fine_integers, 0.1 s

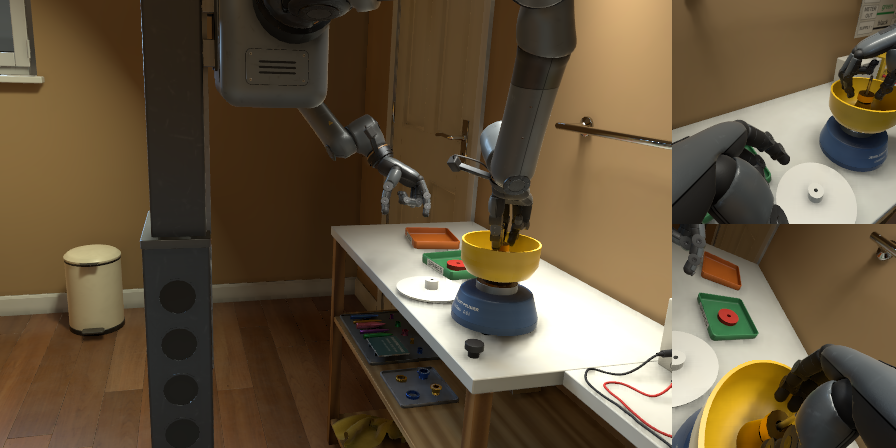R 498 -59 928, -1 1 -100, 73 68 0, 38, tips 17 18 124, 26 73 124, 6 73 125, -13 40 66. L 388 190 929, -16 -52 -84, -98 18 7, 51, tips 17 0 124, 28 -92 125, 6 -44 75, -13 -41 66. Base. Camera -82 -1092 1248, 23 94 -25, 97 -22 3
49836,-5902,92790,-12473,-28696,-160,3815,1689,1830,12382,2590,7291,12445,560,7300,12489,-1312,4034,6640,38810,19036,92918,17063,-19984,4181,5114,1672,-13,12368,2767,-9185,12541,560,-4369,7488,-1316,-4074,6620,0,0,0

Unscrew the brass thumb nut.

49725,-6077,92777,-18953,-25160,-101,3584,1720,2062,12371,2566,7331,12443,560,7303,12485,-1326,4068,6632,38801,19071,92895,17061,-19980,4184,5115,1685,-21,12371,2826,-9201,12540,560,-4371,7500,-1335,-4072,6632,-4,0,-4
